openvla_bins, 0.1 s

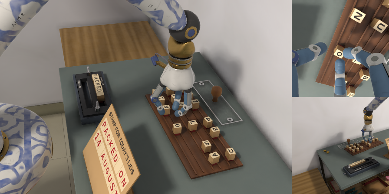R 78 34 975, -4 79 61, 98 -9 18, 25, tips 0 -34 147, 12 7 146, -12 6 146. Base. Camera 1499, 3 -80 -61

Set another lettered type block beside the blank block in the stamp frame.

132 133 129 129 129 129 44 128 128 128 128 128 128 128 128 128 128 128 128
